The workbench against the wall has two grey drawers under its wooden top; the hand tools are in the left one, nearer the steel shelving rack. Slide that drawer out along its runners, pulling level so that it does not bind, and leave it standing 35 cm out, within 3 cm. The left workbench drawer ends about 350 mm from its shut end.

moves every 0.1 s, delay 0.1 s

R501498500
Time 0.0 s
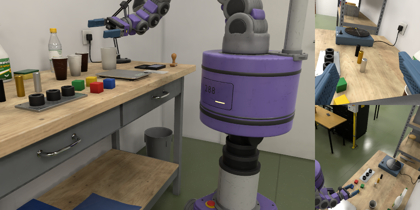C517 R439503527431509428431461561094e515449567

R502497495499499498500
R502495489497497495500
R502493480496496491500
R502490471494494487500
R503489462494493484500
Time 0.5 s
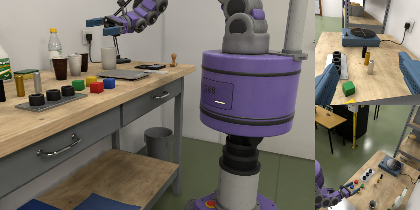C517 R439502521436512424425472559094e513446564

R503490458494493483497
R504492455495494483500
R506493451497495484496
R507494447499497485500e488479455
R509496445501498486496
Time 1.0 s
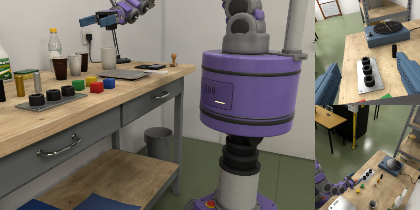C517 R440498496450523417415502552087e505436548

R510501445504499487500
R510502446506500488496
R510504446507501490500
R511507448508502492496e503484449
R512509449510503493500
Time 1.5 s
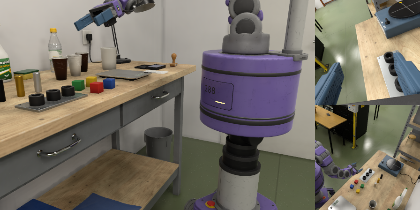C517 R444500467456540419417517553075e503425521

R512511450512504493496
R512512451513505494500
R512513454513506496496e510491451
R511515456514506497500e509493450
R512516457515506497496e510494447
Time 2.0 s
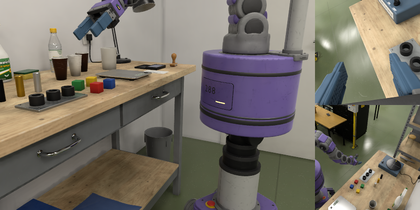C517 R449507440455560434424513564067e507419495

R513517458516507497500e512496438
R513518461517507497495e516497429
R512518462518508498500e518501424
R510518464518508499496
R510518466517508500500
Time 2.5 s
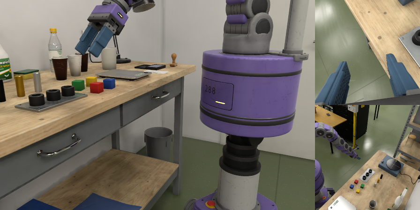C517 R454518419452579461433497574054e513418461

R509518469517508500496
R509520471517507500500
R507518473517507501497
R507520477517508501500
R506519478517508501500
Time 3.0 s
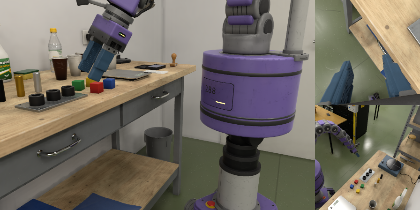C517 R459529403451587493443474578047e518425431

R506521481517507501500
R505521483517506502500
R504522485517506502500
R503523486517506502500
R501524489518506503500
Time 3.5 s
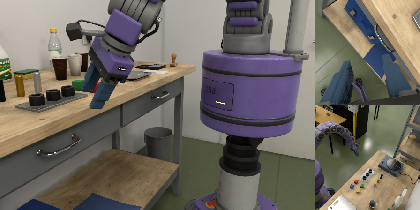C517 R462541393452584527453450573047e519441406

R500526493518505503500
R498527498518503503500
R496529503518502504500
R493531508518500505500
R488532515518497505500
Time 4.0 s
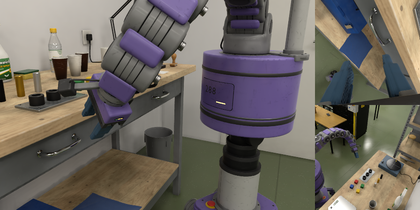C517 R462556390452568556460426555047e521468387

R484531524516494505500
R481530531514491506500
R480526535512489506500
R480521533509488505500
R484515527505489503500
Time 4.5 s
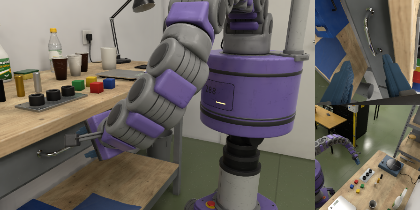C517 R453572404439545565463411527047e519494385

R488510522503491502500
R493505513502495501500
R497501506
hold
hold
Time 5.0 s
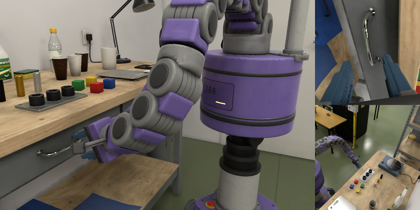C517 R449577412431541560462409518047e516499390

hold
R500499501
hold
R500497502
hold
R500498502
hold
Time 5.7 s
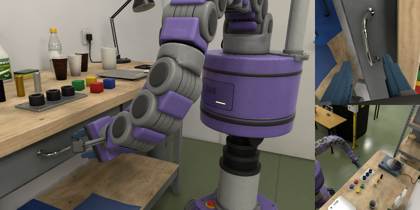C517 R449576412431541560462409519047e516499390

hold
R494501506500500500497
R487505511500500500493
R480510518
R476512522499500500496
R477512522
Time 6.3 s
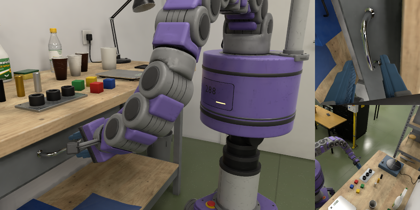C517 R444579416431541560463409519040e512501393

R481510518500500500496
R486508513
R490505510
R495502506
hold
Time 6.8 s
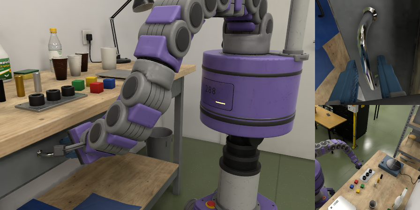C517 R434585425432541561463409519032e504507399

hold
R501498501499499500468
hold
R500498501500500500500
hold
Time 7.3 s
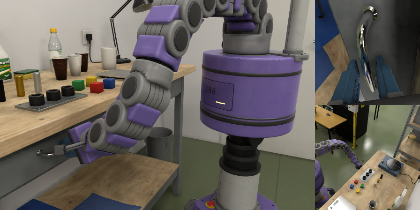C517 R434585425431541560462409519023e503507400

hold
hold
hold
hold
R506498498
R514498494
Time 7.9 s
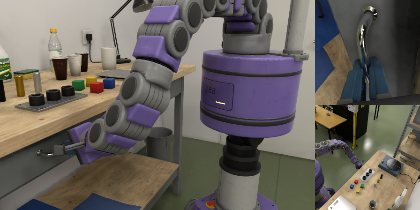C517 R434585425431541560463409520011e503507400

R524498489
R534498484
R542497480
R545497478
R547497477
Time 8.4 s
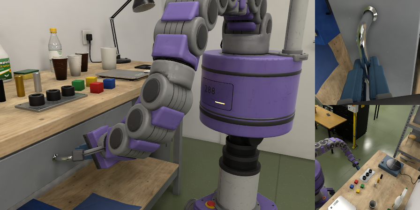C517 R449585418431541560463409520011e513506393

R547497477
R547497477
R547497477
R547497477
R546497477e536501487
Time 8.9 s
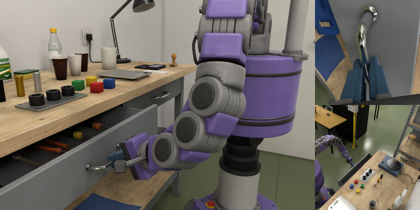C517 R473585405432541560463409520011e533504383

R546496477e535502488
R546496477
R546496476
R545496477
R539496479
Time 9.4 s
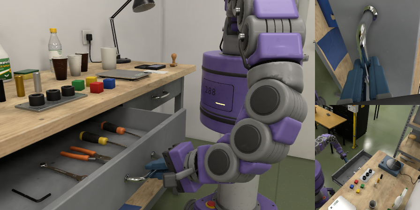C517 R498585393432541561463409520011e552505376

R533496482
R523496487
R516496490
R508496494
hold
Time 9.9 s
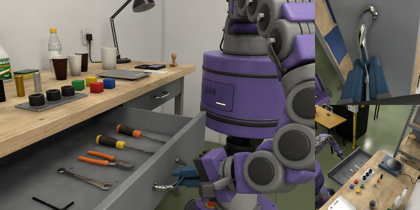C517 R512585386432542561462410520011e564507373

hold
R500496498500499501522
hold
hold
hold
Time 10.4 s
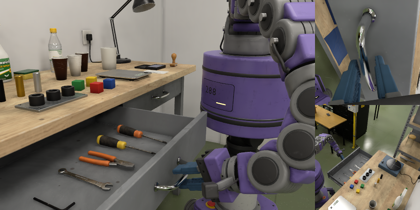C517 R512584385431541560463409520030e565506373

R500498501501500500513
R505496497
R511493493499500499519
R517489487497499497500
R521486484494500493520
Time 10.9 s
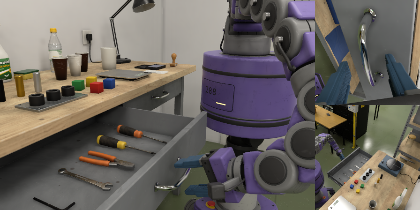C517 R515583383432542560462410520059e566506372

R524480481491500489500
R524475481489500487519
R522475483489500488500
R517477488492501490500
R510485492495501494500
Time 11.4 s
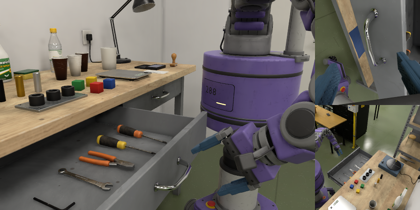C517 R527572372441564550445423534089e572485373

hold
hold
hold
hold
hold
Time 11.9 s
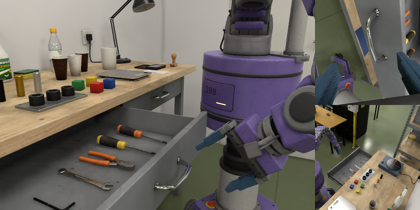C517 R529570371444567549443426536089e572479373

hold
hold
hold
hold
hold
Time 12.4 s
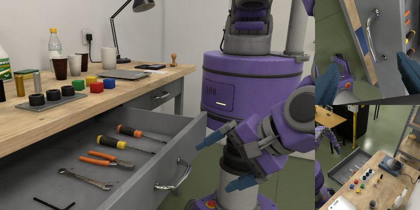C517 R529570371444567549443426536089e572479373

done
